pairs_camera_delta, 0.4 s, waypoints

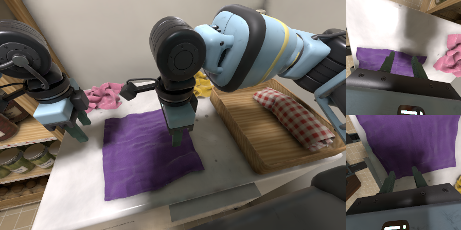R 1 46 357, -2 68 73, -25 -71 66, 46. L -235 38 372, 0 67 75, -25 -72 64, 46. Base. Camera 391, 0 -67 -74

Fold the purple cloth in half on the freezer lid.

R: position x=+73 y=-55 z=+43 rotation rx=+0.2 ry=+0.2 rz=-0.1 | L: position x=-1 y=+19 z=-30 rotation rx=-0.1 ry=+0.0 rz=+0.0 | base forward=+0 left=+0 turn_left=+0.0
